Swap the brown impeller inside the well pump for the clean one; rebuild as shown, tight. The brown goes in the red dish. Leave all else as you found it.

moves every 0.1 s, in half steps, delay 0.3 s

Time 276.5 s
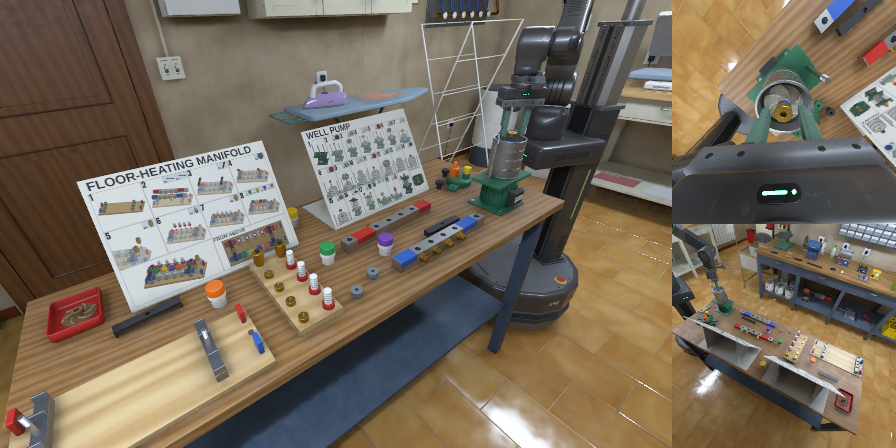C532 R625572484500600500400500504039e679458535

R500500503500390500500
R502500501500390500500
R502498501500390500500
R500498503498390499500
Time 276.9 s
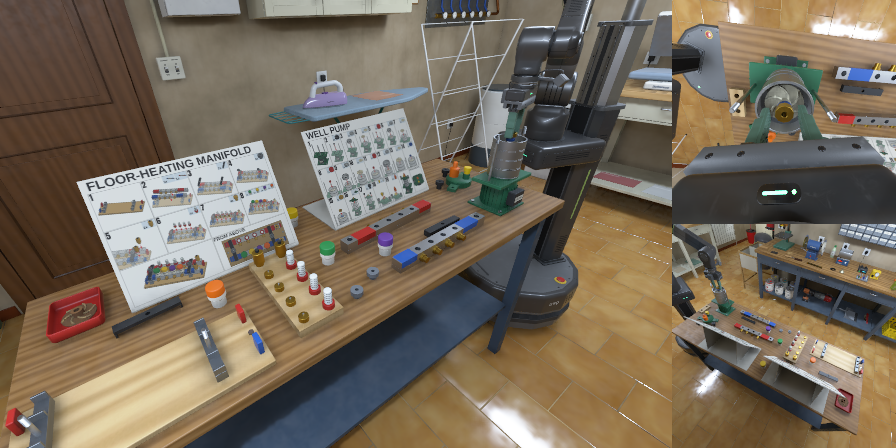C532 R625572484500600500438500422039e678458535

R500500503498390499500
R500500503500390500500
R500498503499396502500
R502498501499434502500
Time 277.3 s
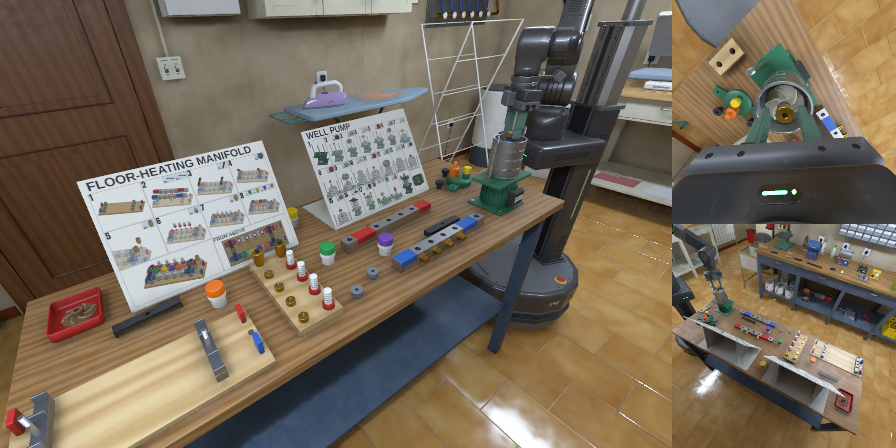C532 R625572484501600500516500401039e678458535

hold
hold
R500500503500500500461
hold
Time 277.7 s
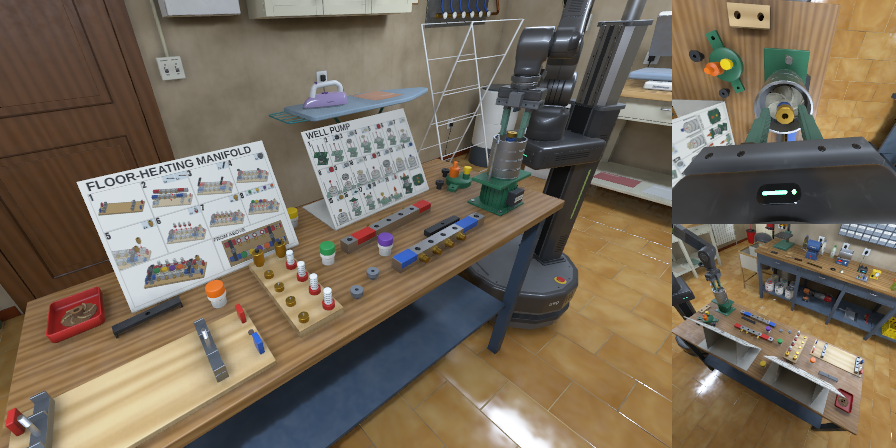C532 R625572484500600500569500428039e679458535

R500498503
hold
hold
hold
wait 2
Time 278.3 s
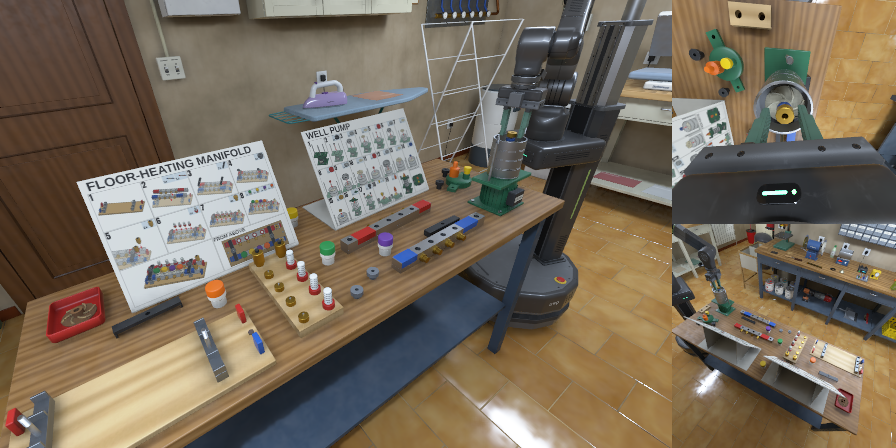C532 R625572484500600500569500428033e679458535

R499498504500508500500
R499498504500546500500
R499498504500588500500
R499498504500608500500
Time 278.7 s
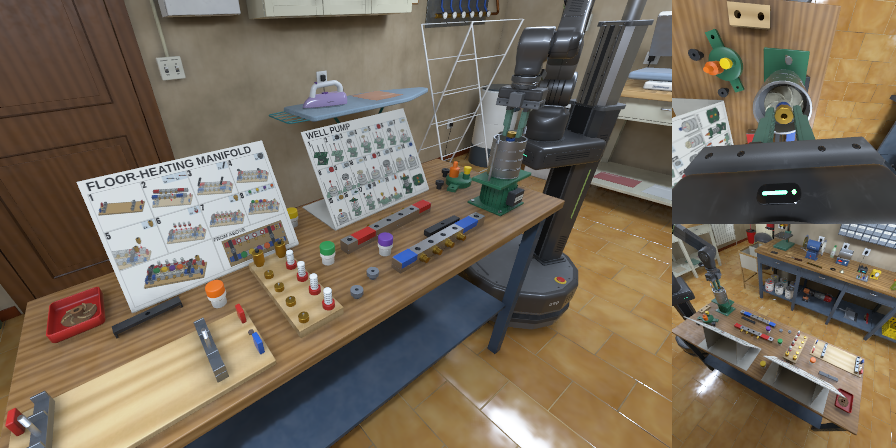C532 R625572484500600500569500427026e679458535

R499498504500612500500
R499498504500612500500
R499498504500612500500
R499498504500612500500
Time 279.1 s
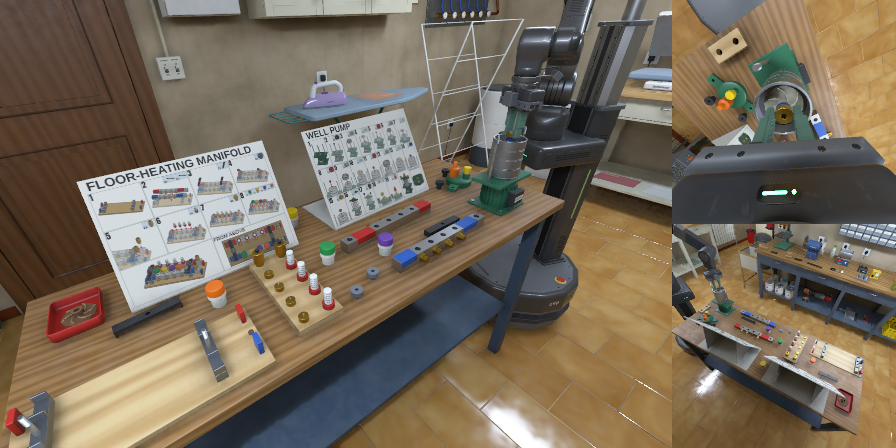C532 R625572484500600500512500401026e679458535

R499498504500612500500
R499498504500612500500
R499498504500614500500
R499498504500614500500
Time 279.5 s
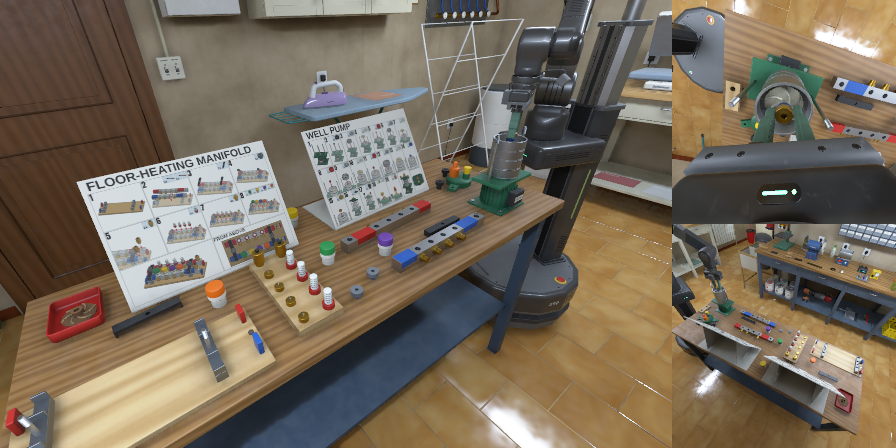C532 R625572484500600500435500424026e678458535

R499498504500612500500
R501498506500612500500
R501498506500612500500
R501498506500612500500
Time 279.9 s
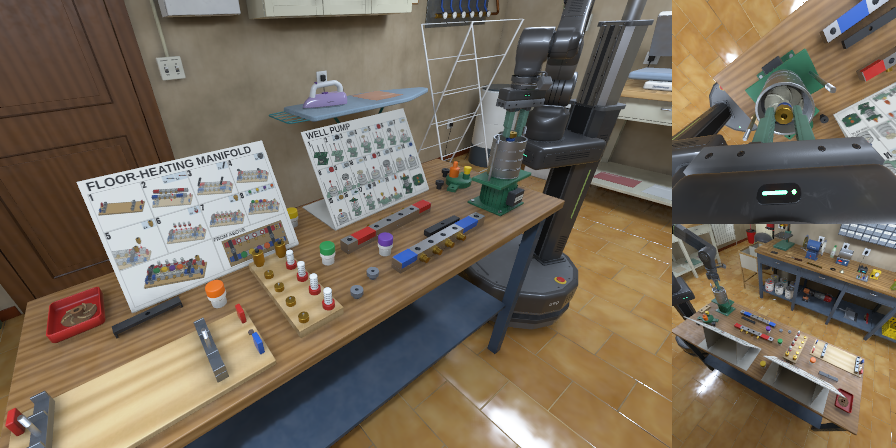C532 R625572484500600500400500498026e678458535

R501498506500612500500
R501498506500612500500
R501498506500612500500
R501498506500612500500
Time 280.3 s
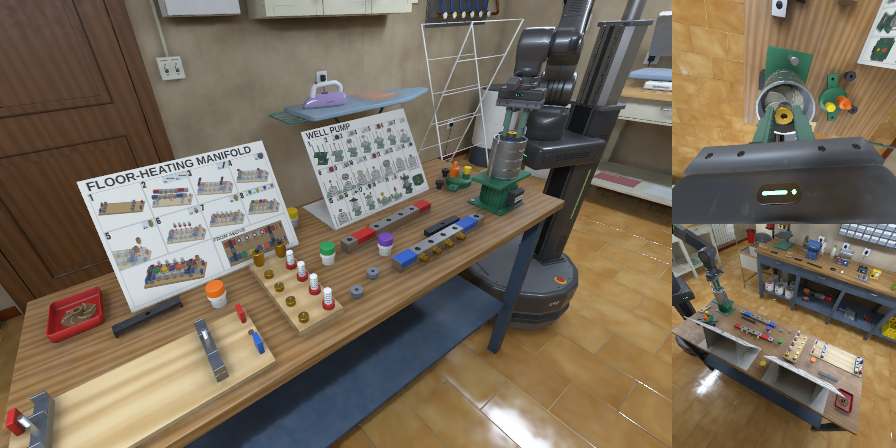C532 R625572484500600500424500565026e678458535

R501498506500614500500
R501498506500614500500
R501498506500612500500
R501498506500612500500
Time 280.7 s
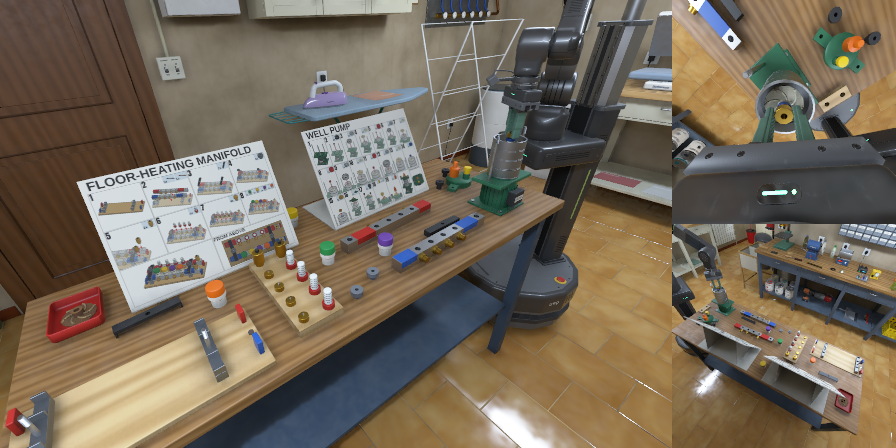C532 R625572484500600500497500600026e678458535

R501498506500612500500
R499498504500612500500
R499498504500612500500
R499498504500612500500
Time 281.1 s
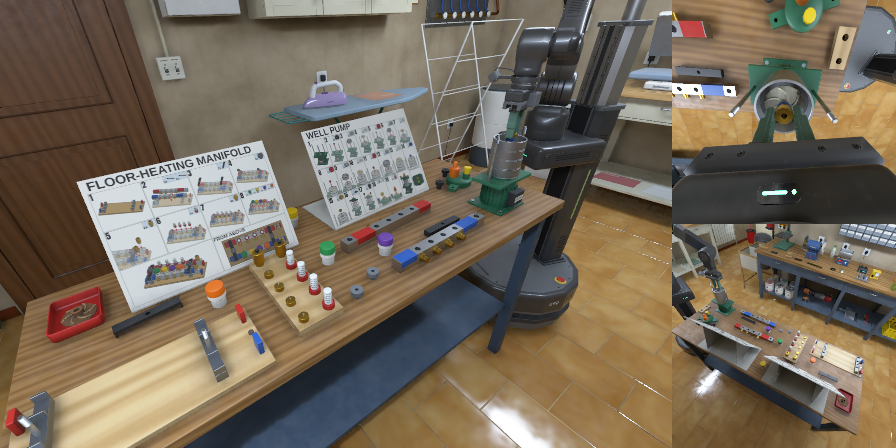C532 R625572484500600500572500569026e678458535

R499498504500604500500
R499498504500566500500
R499498504500526500500
hold
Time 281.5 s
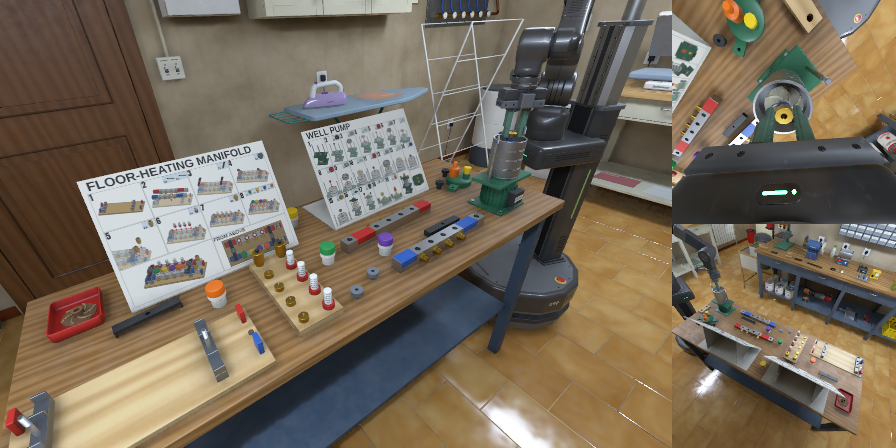C532 R625572484500600500599500483026e678458535

hold
R499498504500500500513
hold
hold
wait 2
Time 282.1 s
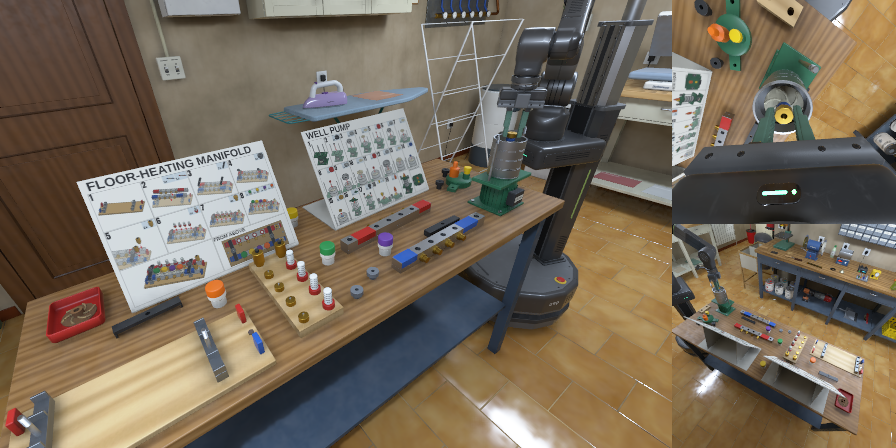C532 R625572484500600500593500464026e678458535

R502500501
R502500501500492500500
R502498501500454500500
R500498503500412500500
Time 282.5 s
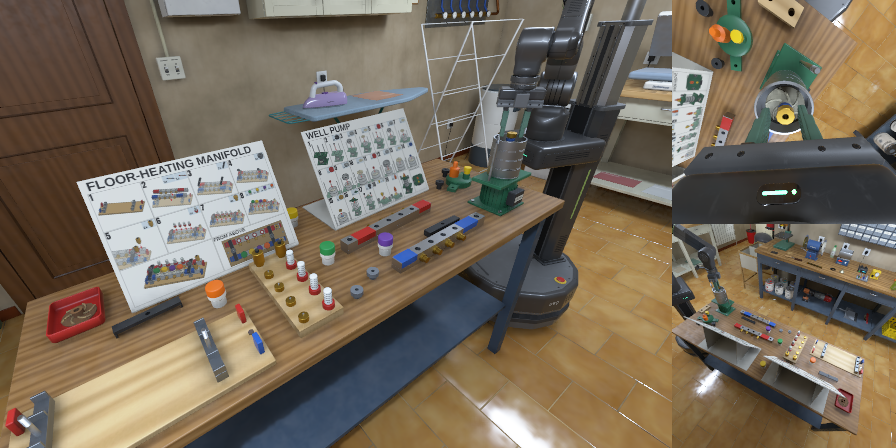C532 R624572484500600500593500464039e678458535

R500498503500394500500
R500500503500390500500
R502500501500390500500
R502498501500390500500
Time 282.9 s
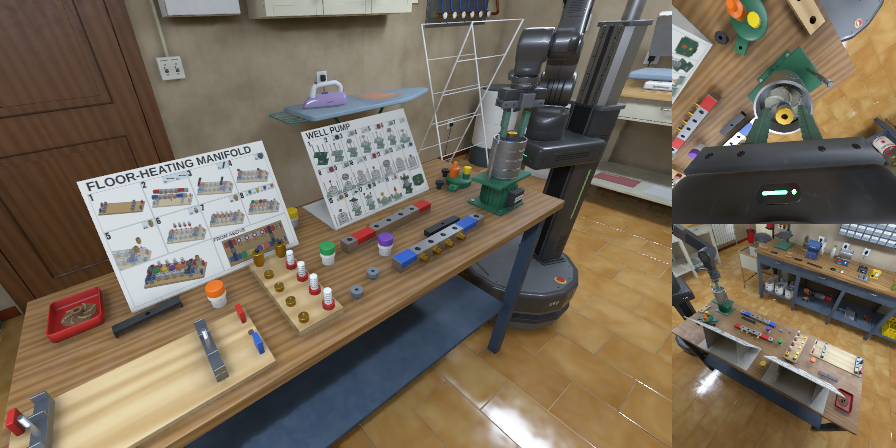C532 R625572484500600500600500508039e678458535

R500498503500388500500
R500498503500388500500
R500498503500390500500
R500498503500390500500
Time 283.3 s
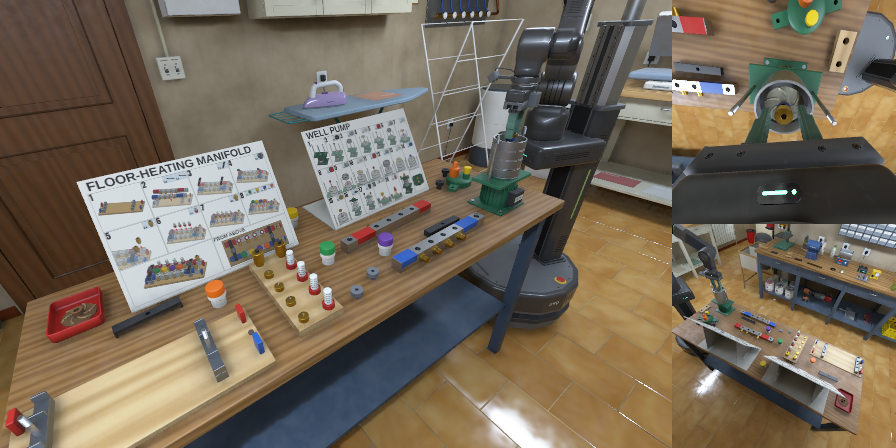C532 R625572484500600500562500579039e678458535

R500500503500390500500
R502500501500390500500
R502498501500390500500
R500498503500388500500
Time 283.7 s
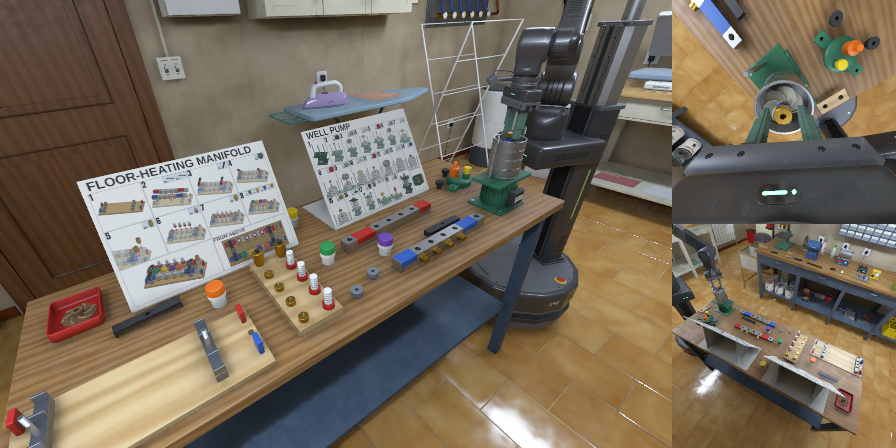C532 R624572484500600500493500600039e678458535

R500498503500388500500
R500498503500390500500
R502498501500390500500
R500500503500390500500
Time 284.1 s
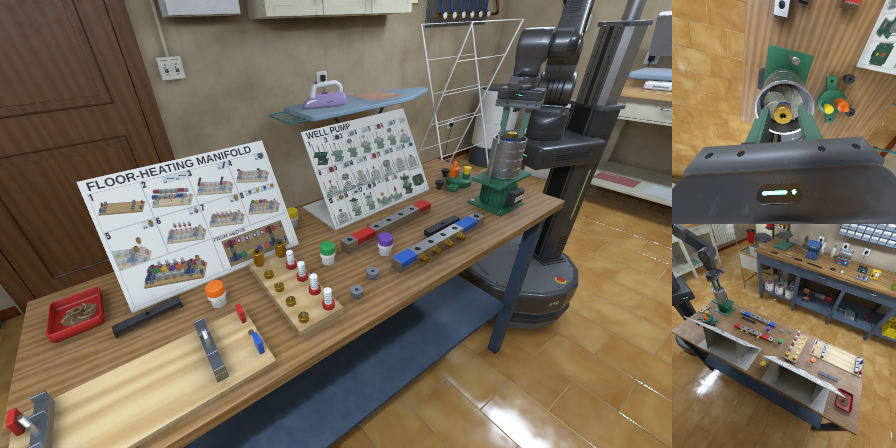C532 R624572484500600500415500553039e678458535

R500500503500390500500
R500498503500390500500
R503498502500388500500
R503498502499388502500
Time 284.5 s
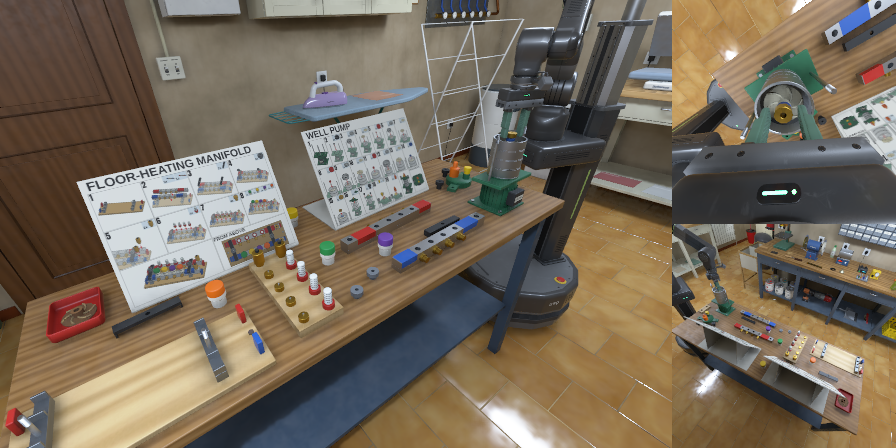C532 R625572484500600500401500483039e678458535

R500498503499390502500
R500498503500390500500
R500500503500390500500
R500500503500390500500
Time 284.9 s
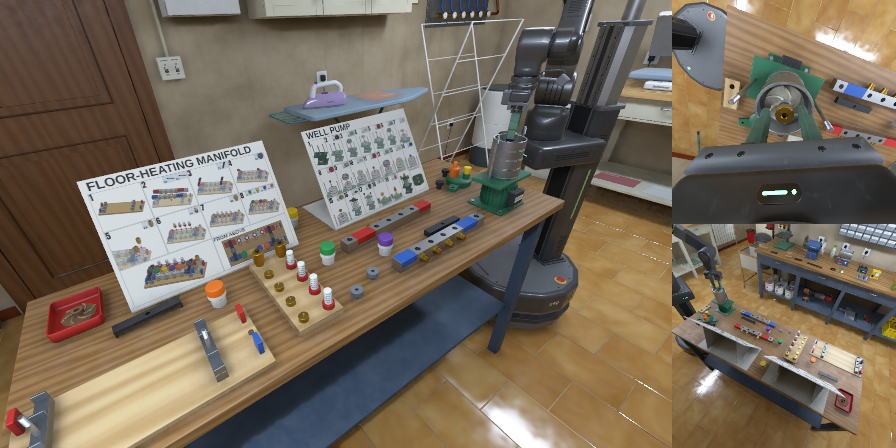C532 R625572484500600500446500416039e678458535

R500498503500390500500
R502498501500396500500
R502498501500436500500
R500498503500478500500
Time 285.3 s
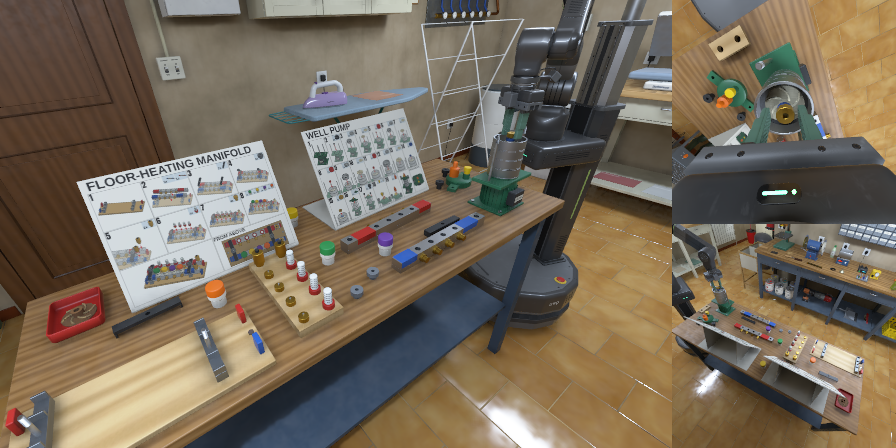C532 R625572484500600500536500407039e678458535

hold
R500498503498500499461
hold
hold
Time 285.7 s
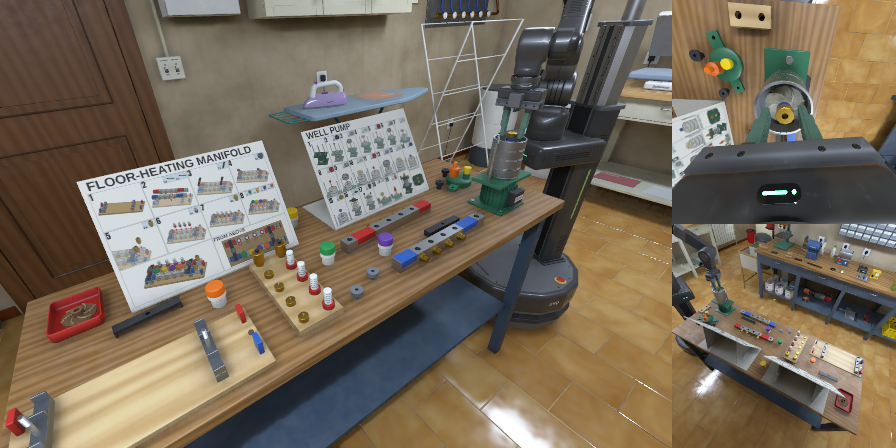C532 R625572484500600501569500427039e678458535

R500500503
R499500504502508501500
R499500504502546501500
R499500504500588500500
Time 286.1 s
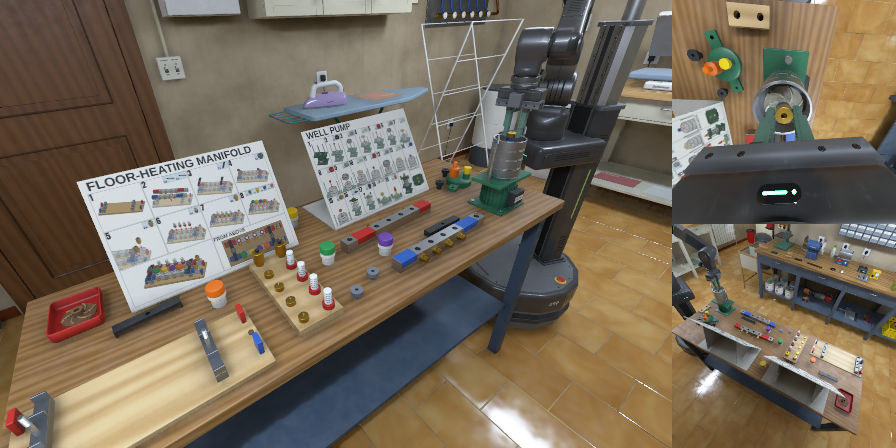C532 R625572484501600500569499428024e678458535

R499500504500608500500
R499500504502612501500
R499500504502612501500
R499500504500612500500
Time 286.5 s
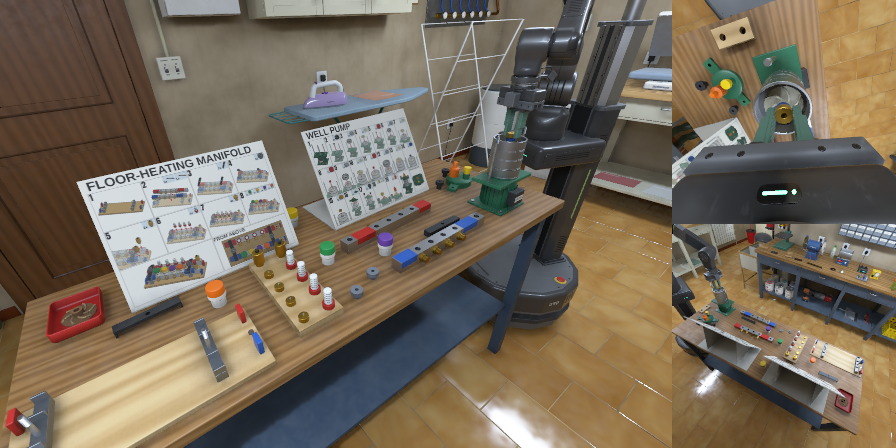C532 R625572484501600500532499405024e678458535

R499500504500612500500
R499500504500612500500
R499500504500612500500
R499500504500612500500
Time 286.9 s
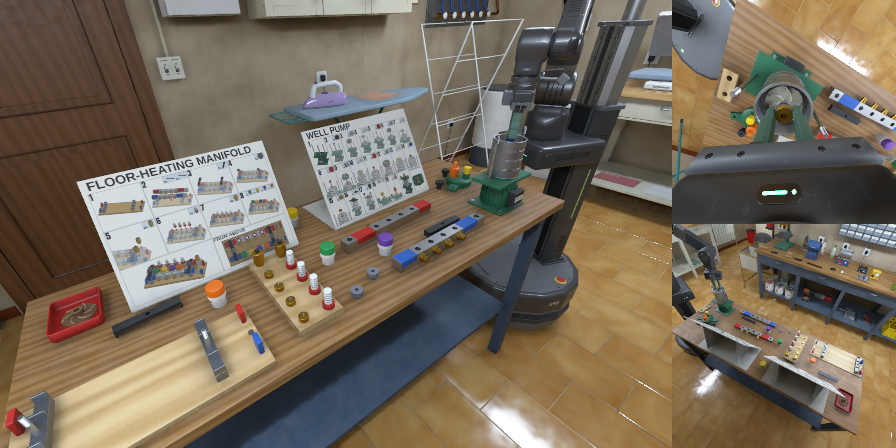C532 R625572484500600499451500413024e678458535

R499500504501614498500
R499500504501614498500
R499500504500612500500
R499500504500612500500
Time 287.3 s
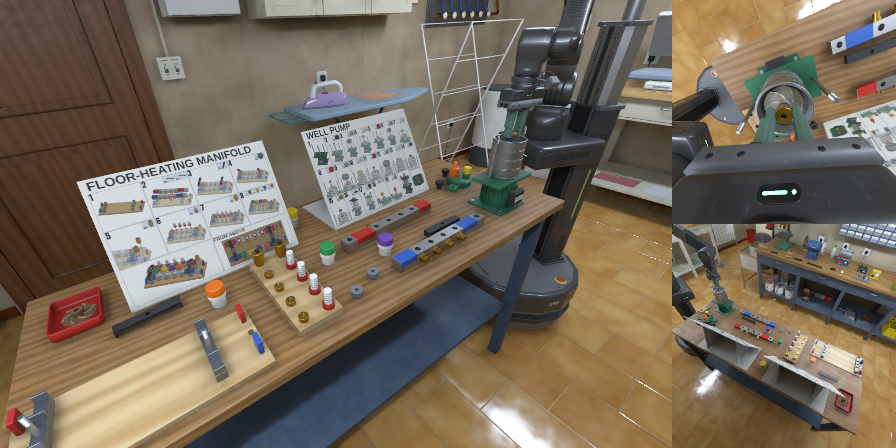C532 R625572484500600500403500477024e678458535

R499500504500612500500
R499500504500612500500
R499500504500612500500
R499500504500612500500
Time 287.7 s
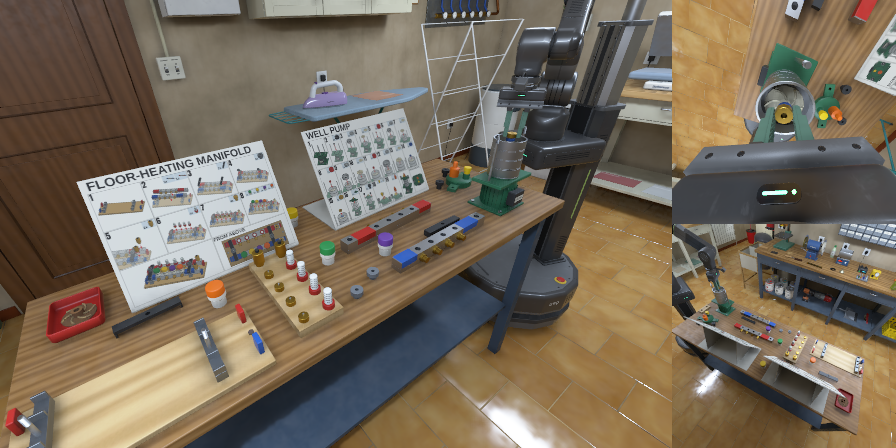C532 R625572484500600500418500557024e678458535

R499500504500612500500
R499500504500612500500
R499500504500614500500
R499500504500614500500
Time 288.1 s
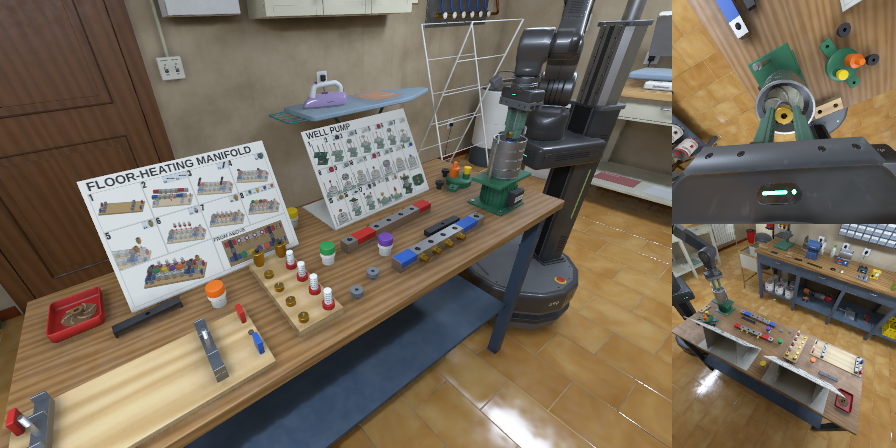C532 R625572484500600500487500599024e678458535

R499500504500612500500
R499500504500612500500
R499500504500612500500
R499500504500612500500
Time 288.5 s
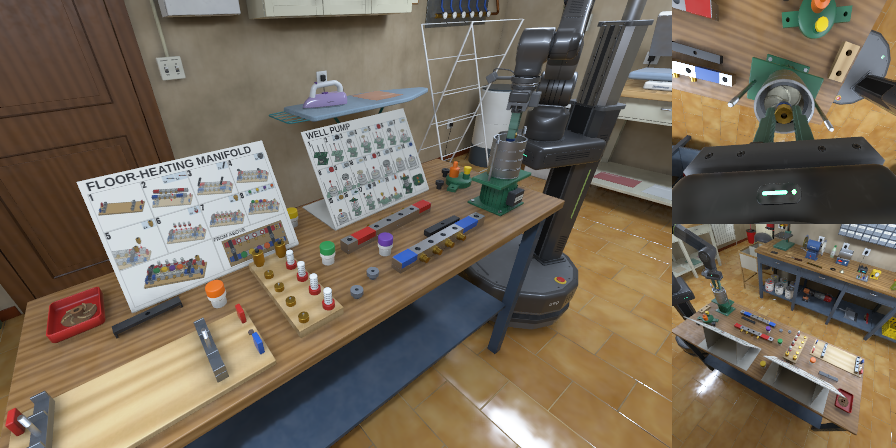C532 R625572484500600500565500576024e678458535

R499500504500612500500
R499500504500606500500
R499500504500566500500
R499500504500524500500
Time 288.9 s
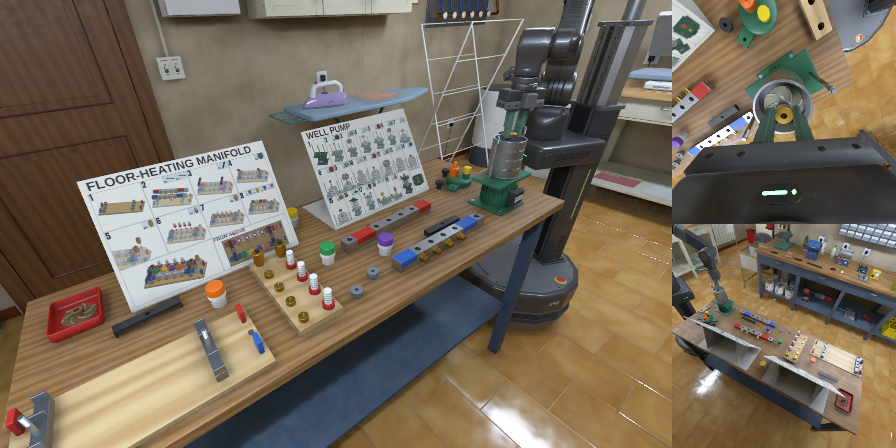C532 R625572484500600500600500504024e678458535

hold
hold
R499500504500502500515
hold
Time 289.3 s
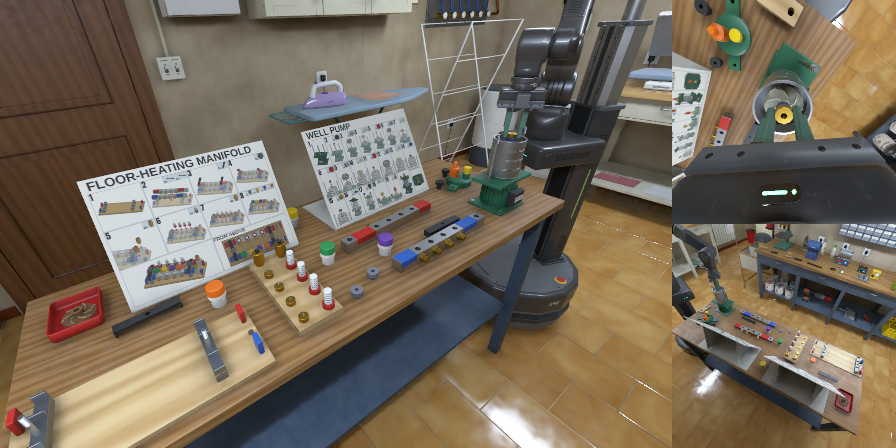C532 R625572484500600500594500465024e678458535

hold
hold
R500498503500492500500
R502498501500454500500
R502498501500412500500
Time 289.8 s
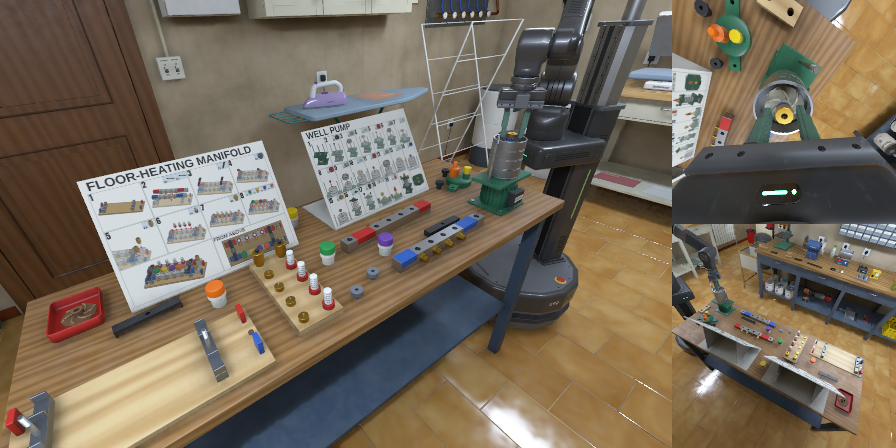C532 R625572484500600500593500464039e678458535

R502500501500392500500
R500500503500390500500
R500498503498390499500
R500498503498390499500
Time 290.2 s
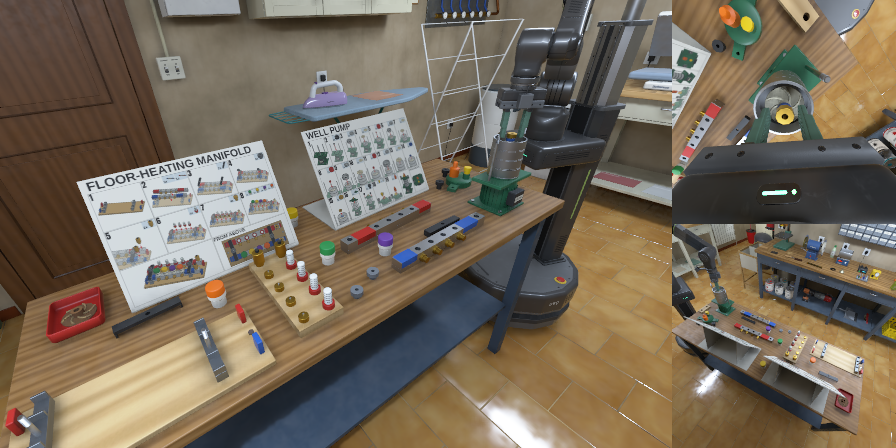C532 R625572484500600500599500487039e678458535

R500498503500390500500
R502498504500388500500
R503498502500388500500
R502498501500390500500
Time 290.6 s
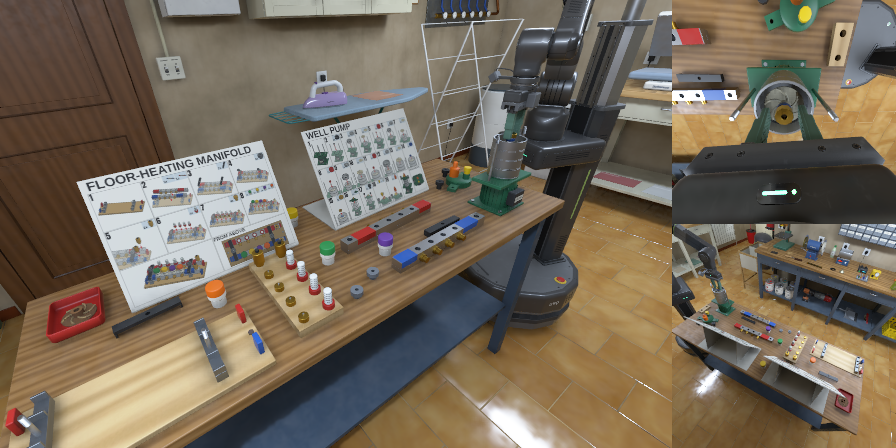C532 R624572484500600500569500572039e678458535

R500500503500390500500
R500500503500390500500
R500498503500390500500
R502498501500390500500
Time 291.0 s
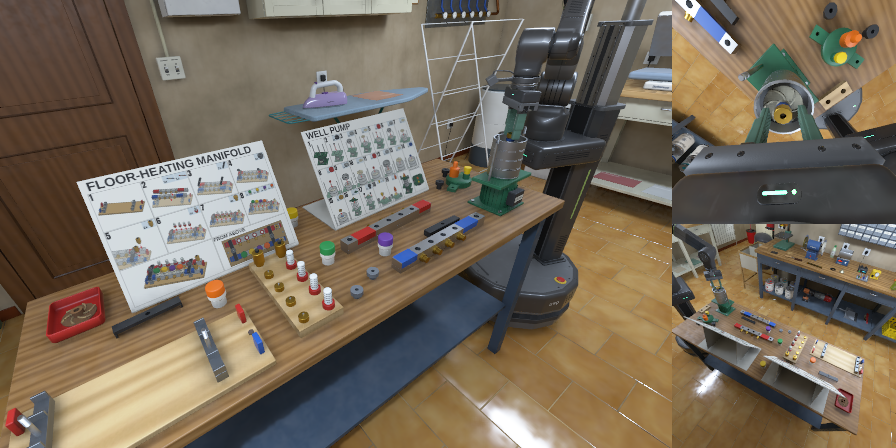C532 R625572484500600500493500600039e678458535

R502498501500390500500
R500500503500388500500
R500500503500388500500
R500498503500390500500
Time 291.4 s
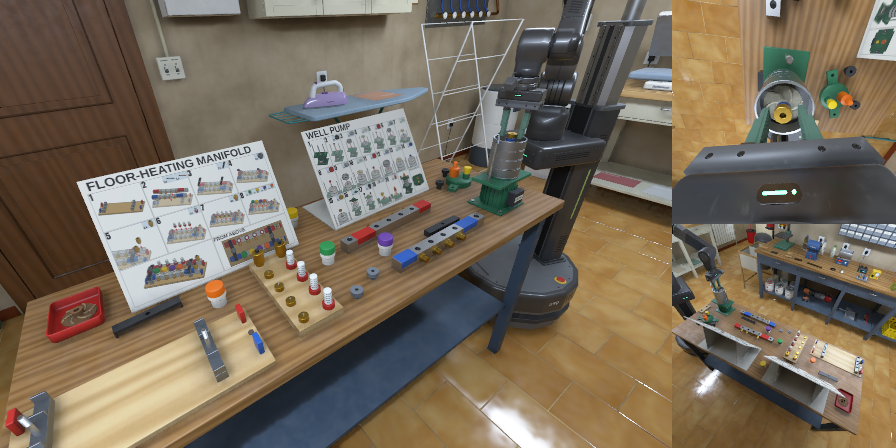C532 R625572484500600500429500570039e678458535

R502498501500390500500
R500498503500390500500
R500498503500390500500
R500498503500390500500
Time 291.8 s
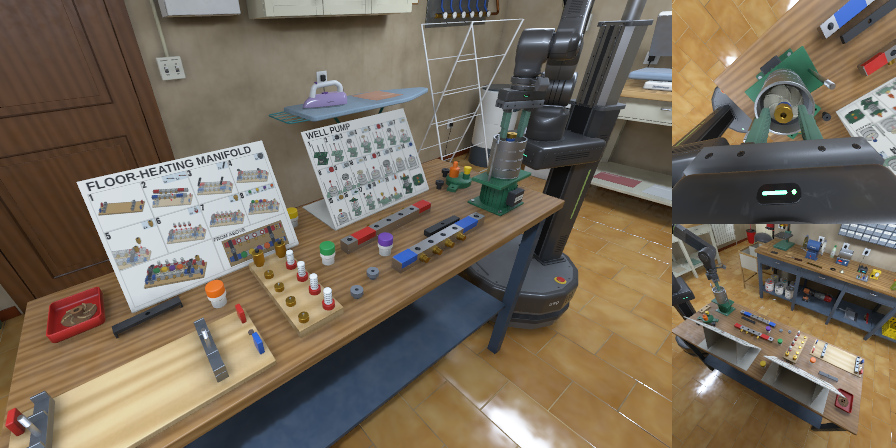C532 R625573484500600500401500483039e678458535

R502500501500388500500
R502500501500388500500
R500498503500390500500
R500498503498390499500
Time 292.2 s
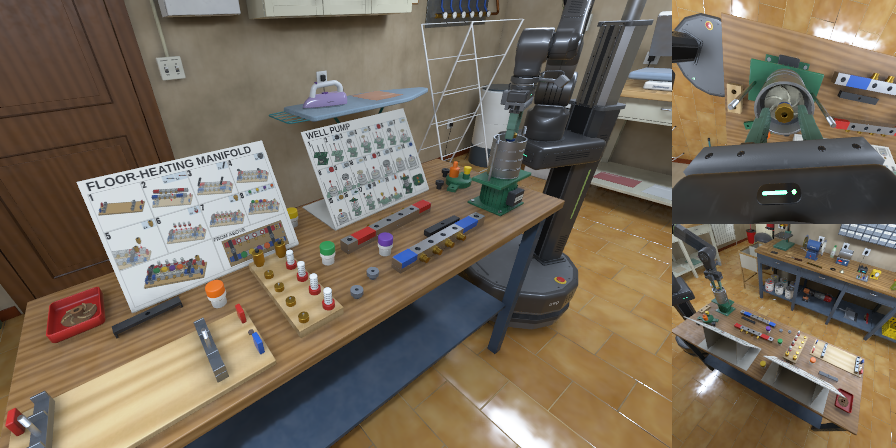C532 R625572484500600500437500422039e678458535

R500498503498390499500
R500498503500396500500
R500498503500436500500
R502500501500478500500
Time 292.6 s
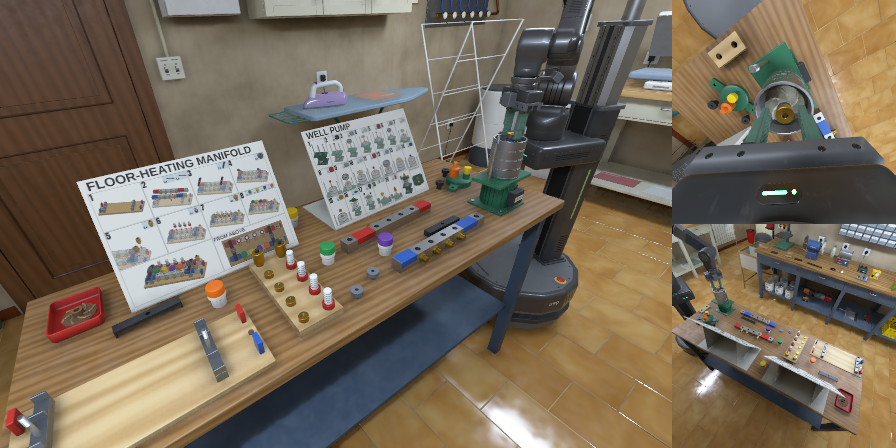C532 R625572484500600500526500403039e678458535

hold
R500498503499500502461
hold
hold
